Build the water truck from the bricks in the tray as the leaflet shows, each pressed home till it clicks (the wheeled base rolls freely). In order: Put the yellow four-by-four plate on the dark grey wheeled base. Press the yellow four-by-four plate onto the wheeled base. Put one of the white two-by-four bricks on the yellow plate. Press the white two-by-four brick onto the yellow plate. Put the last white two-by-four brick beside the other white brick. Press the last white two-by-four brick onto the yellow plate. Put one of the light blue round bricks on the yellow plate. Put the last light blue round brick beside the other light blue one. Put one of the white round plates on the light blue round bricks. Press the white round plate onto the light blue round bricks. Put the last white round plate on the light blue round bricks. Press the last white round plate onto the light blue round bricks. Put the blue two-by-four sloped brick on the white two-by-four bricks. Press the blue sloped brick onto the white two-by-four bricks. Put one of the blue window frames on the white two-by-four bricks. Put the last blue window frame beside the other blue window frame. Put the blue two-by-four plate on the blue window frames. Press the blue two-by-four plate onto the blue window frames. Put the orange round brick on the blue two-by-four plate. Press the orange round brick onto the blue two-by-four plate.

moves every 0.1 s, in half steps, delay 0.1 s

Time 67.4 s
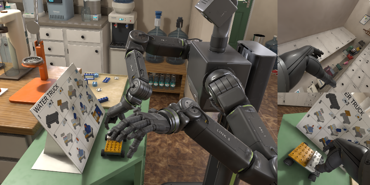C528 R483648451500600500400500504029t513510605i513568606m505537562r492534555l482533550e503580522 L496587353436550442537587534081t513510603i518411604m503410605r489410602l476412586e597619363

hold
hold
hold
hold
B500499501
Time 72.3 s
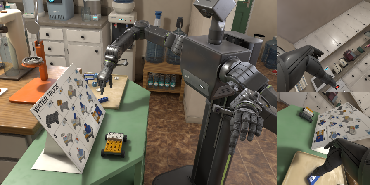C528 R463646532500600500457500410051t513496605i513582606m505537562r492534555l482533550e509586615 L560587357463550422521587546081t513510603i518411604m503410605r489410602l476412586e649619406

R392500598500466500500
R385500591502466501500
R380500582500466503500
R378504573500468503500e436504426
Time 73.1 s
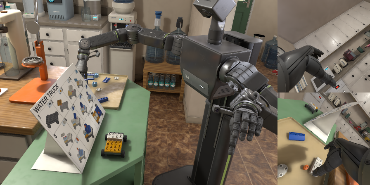C528 R427648559501600499488499401051t513496605i513582606m505537562r492534555l482533550e498590602 L559587357464550421521587546081t513510603i518411604m503410605r489410602l476412586e649619406

R476526512
R491520506
hold
R500506500
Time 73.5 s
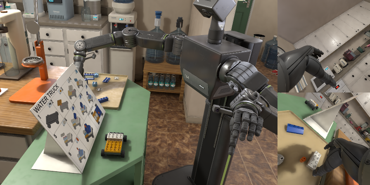C528 R423652561500600500489500401051t513496605i513582606m505537562r492534555l482533550e493593595 L559587357464550421521587546081t513510603i518411604m503410605r489410602l476412586e649619406

hold
hold
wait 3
R504498498
hold
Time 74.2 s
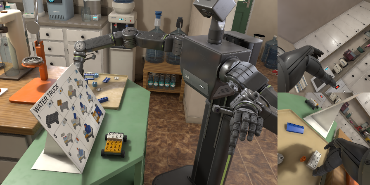C528 R422653561500600500489500401051t513496605i513582606m505537562r492534555l482533550e493593594 L559587357464550421521587546081t513510603i518411604m503410605r489410602l476412586e649619406

hold
hold
R504504498
R502512497
R502522494499498502500
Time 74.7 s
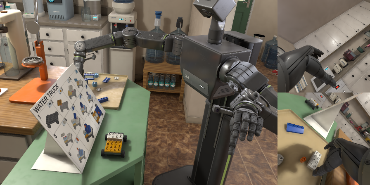C528 R423653560500600500489500401051t513496605i513582606m505537562r492534555l482533550e493593594 L559587357464550421521587546081t513510603i518411604m503410605r489410602l476412586e649619406

R502528494
R502532494
R502534494
R502536494
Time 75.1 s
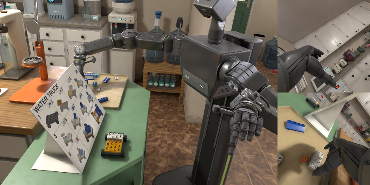C528 R422658559500600500490500400051t513496605i513582606m505537562r492534555l482533550e493595593 L559587357464550421521587546081t513510603i518411604m503410605r489410602l476412586e649619406

R502536494
R502532497
R501526498
R502518501
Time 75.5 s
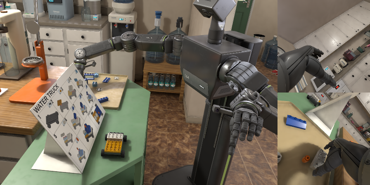C528 R422663558500600500490500400051t513496605i513582606m505537562r492534555l482533550e492599591 L559587357464550421521587546081t513510603i518411604m503410605r489410602l476412586e649619406

R502512501
hold
hold
R503500500
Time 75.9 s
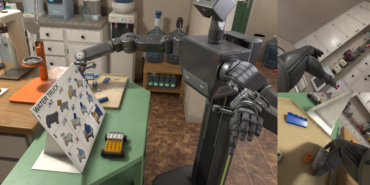C528 R422666559500600500490500401051t513496605i513582606m505537562r492534555l482533550e492600591 L559587357464550421521587546081t513510603i518411604m503410605r489410602l476412586e649619406

Rt500502500i500499500
Rt500508500i500493500
Rt500511500i500490500
Rt500507500i500493500
Rt500499500i500502500m500500499r500500499
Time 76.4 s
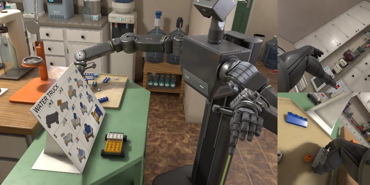C528 R422666558500600500490500400041t513503605i513576606m505537562r492534555l482533550e492600591 L559587357464550421521587546081t513510603i518411604m503410605r489410602l476412586e649619406

Rl500500499
Rt500501500i500499500
Ri500498500m500500499r500500499
Rl501500499
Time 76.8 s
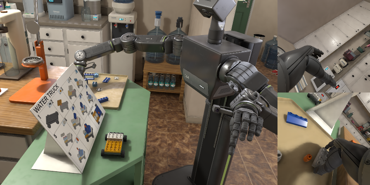C528 R422666558500600500490500400043t513502605i513578606m505537561r492534555l482533549e492600591 L559587357464550421521587546081t513510603i518411604m503410605r489410602l476412586e649619406

hold
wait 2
R502494501
R502488501
R502480501
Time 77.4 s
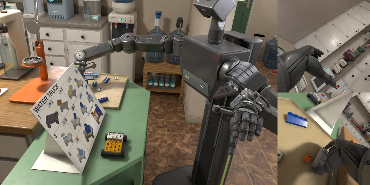C528 R422666558500600500490500400042t513502605i513577606m505537561r492534554l482533548e492600591 L559587357464550421521587546081t513510603i518411604m503410605r489410602l476412586e649619406

R503476500
R503468500
R503464500
R502464501
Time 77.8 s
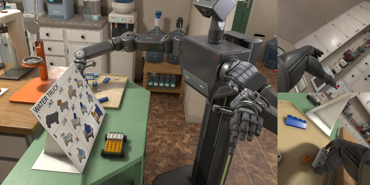C528 R422662558500600500490500400042t513502605i513577606m505537561r492534554l482533548e492598592 L559587357464550421521587546081t513510603i518411604m503410605r489410602l476412586e649619406

R502468501
R502476501
R502484501
hold
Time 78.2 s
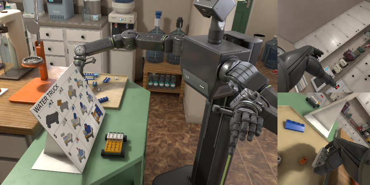C528 R422657558499600500490500401042t513502605i513577606m505537561r492534554l482533548e493596593 L559587357464550421521587546081t513510603i518411604m503410605r489410602l476412586e649619406

R503494500
hold
hold
hold
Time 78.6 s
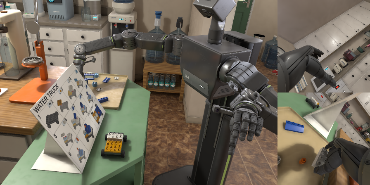C528 R422656558500600500490500400042t513502605i513577606m505537561r492534554l482533548e493596593 L559587357464550421521587546081t513510603i518411604m503410605r489410602l476412586e649619406

R508486499
R518474496
R543470487500510500500
R570474478500520500500
R596480467500532500500
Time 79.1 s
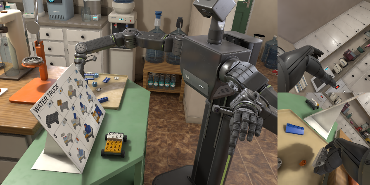C528 R425654558499600500489500401042t513502605i513577606m505537561r492534554l482533548e495594597 L559587357464550421521587546081t513510603i518411604m503410605r489410602l476412586e649619406

R616486460500540500500
R628490452499544502500
R633492448497548500500
R631494441497548500500
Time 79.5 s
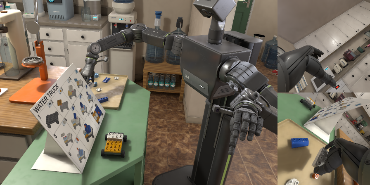C528 R441652552499600502469502405042t513502605i513577606m505537561r492534554l482533548e507590613 L560587357464550421521587545081t513510603i518411604m503410605r489410602l476412586e649619406

R627494433496548502500
R616492420496548502500
R605490409496548502500
R587488396496550502500e456484462
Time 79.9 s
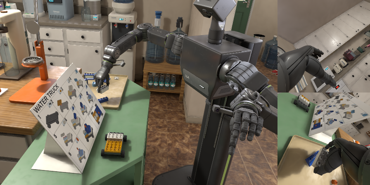C528 R461651542499600502445501416042t513502605i513577606m505537561r492534554l482533548e515591620 L560587357464550421521587546081t513510603i518411604m503410605r489410602l476412586e649619406

R570490385497550500500e423474426
R552488376497550500500e404468399
R541490370497550500500e395472367
R532490366498550503500e398474341
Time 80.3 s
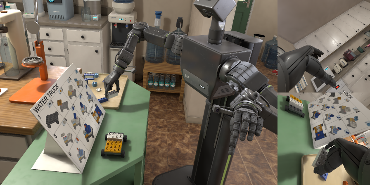C528 R472650527499600503427501431042t513502605i513577606m505537561r492534554l482533548e505588611 L560587357464550421521587546081t513510603i518411604m503410605r489410602l476412586e649619406

R528490365498550503500e409476329
R526490364499550502500e426462310
R523490364499550502500e450444295
R523490364499548502500e476428288
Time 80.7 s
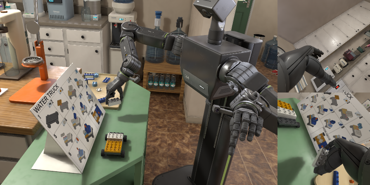C528 R477649503499600503410500457042t513502605i513577606m505537561r492534554l482533548e490583586 L559587357464550421521587546081t513510603i518411604m503410605r489410602l476412586e649619405

R522488366500548503500e503422288
R524490367500548503500e529426291
R524492370502548501500e552436298
R522494379500540503500e563450322
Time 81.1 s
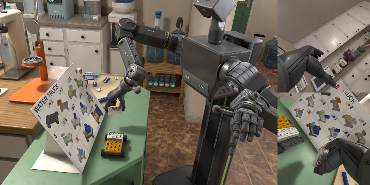C528 R480647481500600503402500483042t513502605i513577606m505537561r492534554l482533548e488572552 L560587357464550421521587546081t513510603i518411604m503410605r489410602l476412586e649619406

R522496393499532502500e561476355
R516502417e545502396
R512510441e530512432
R507514465e516516459
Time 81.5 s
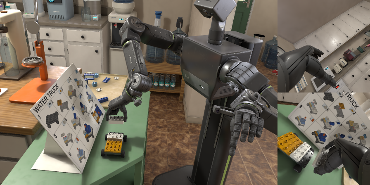C528 R483647463500600504400500502042t513502605i513577606m505537561r492534554l482533548e497566527 L560587357464550422521586546081t513510603i518411604m503410605r489410602l476412586e649619406

R505512484e508514476
hold
hold
R500500503
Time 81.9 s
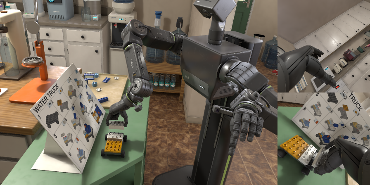C528 R484649459500600504400500503042t513502605i513577606m505537561r492534554l482533548e499568522 L560587357464550422521587546081t513510603i518411604m503410605r489410602l476412586e649619405

R500500503
R500500503500502500500
hold
hold
R500504503
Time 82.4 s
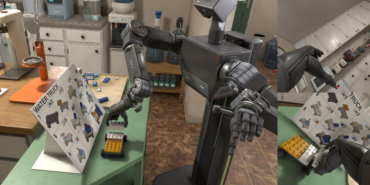C528 R484650458500600504400500504042t513502605i513577606m505537561r492534554l482533548e499568522 L560587357464550422521587546081t513510603i518411604m503410605r489410602l476412586e649619406

R499512502
R497522500502500501500
R497530500e494532491
R499530502
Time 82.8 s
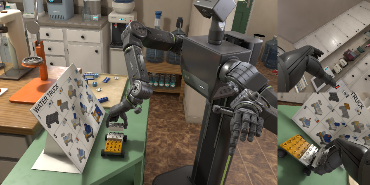C528 R484652458500600504400500504042t513502605i513577606m505537561r492534554l482533548e499570522 L560587357464550422521587546081t513510603i518411604m503410605r489410602l476412586e649619406

R500526503
R500520503
hold
hold
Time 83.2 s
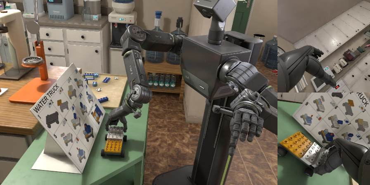C528 R483656458499600505400499504042t513502605i513577606m505537561r492534554l482533548e498574521 L560587357464550422521587546081t513510603i518411604m503410605r489410602l476412586e649619406

R503502502
hold
hold
hold
hold
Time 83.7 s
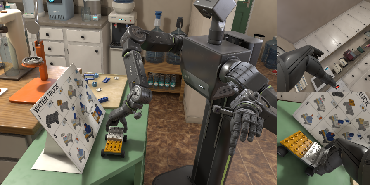C528 R484657458499600505400499504042t513502605i513577606m505537561r492534554l482533548e498574520 L560587357464550422521587546081t513510603i518411604m503410605r489410602l476412586e649619406

Rt499501500
hold
hold
Rt500501500
hold
R499500504t501501500
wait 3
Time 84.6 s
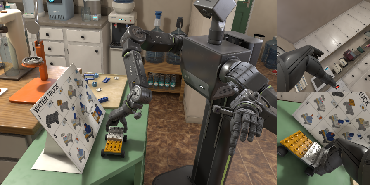C528 R483657458499600505400499504042t513502604i513577606m505537561r492534554l482533548e498574521 L560587357464550422521587546081t513510603i518411604m503410605r489410602l476412586e649619406

R499500502t500501500
R498500499
R498502499
R500502500e496516499
R499504502
